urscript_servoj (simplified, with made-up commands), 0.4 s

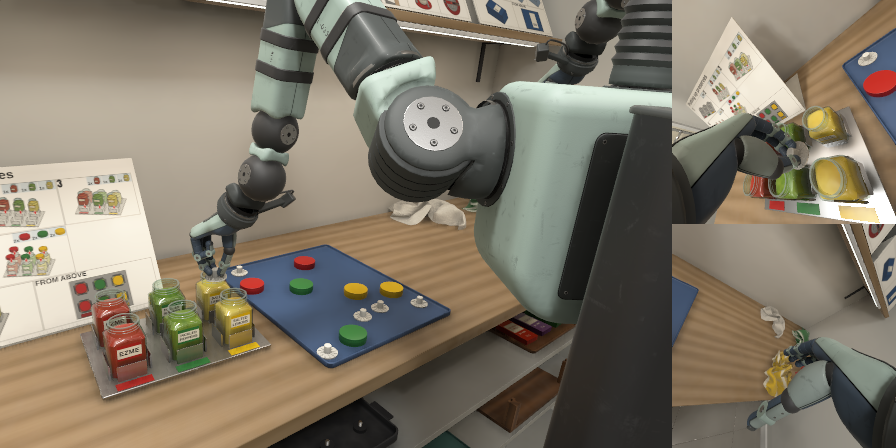R joints 153 25 62 115 66 -15 -3, 463 -103 395, 0 0 -100, 100 0 0, 81, tips 13 -10 103, 18 89 104, 3 90 105, -11 90 102. L joints 144 25 -34 135 13 31 27, 309 481 134, -1 -1 -100, -44 -90 1, 6, tips 13 -31 104, 20 -50 105, 6 -48 105, -9 -36 47. Torso joints 771. Base. Camera -428 333 485, 94 -6 -33, -4 -100 7
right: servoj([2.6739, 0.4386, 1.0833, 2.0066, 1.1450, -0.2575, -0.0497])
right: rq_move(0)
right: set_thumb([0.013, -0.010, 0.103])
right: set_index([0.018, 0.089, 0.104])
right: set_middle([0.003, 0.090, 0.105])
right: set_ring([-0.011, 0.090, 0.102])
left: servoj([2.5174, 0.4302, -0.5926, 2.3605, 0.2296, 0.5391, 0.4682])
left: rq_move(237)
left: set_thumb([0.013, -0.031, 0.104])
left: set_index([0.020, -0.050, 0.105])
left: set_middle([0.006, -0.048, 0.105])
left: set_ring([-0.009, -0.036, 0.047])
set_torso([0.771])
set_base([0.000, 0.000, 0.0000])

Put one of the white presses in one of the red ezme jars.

right: servoj([2.6708, 0.4388, 1.0808, 2.0044, 1.1436, -0.2551, -0.0524])
left: servoj([2.6446, 0.6243, -1.0726, 2.2085, -0.1817, 0.4736, -0.0188])
left: rq_move(255)
left: set_thumb([0.014, -0.039, 0.101])
left: set_index([0.019, -0.045, 0.103])
left: set_middle([0.005, -0.044, 0.104])
set_base([0.000, 0.000, 0.0001])
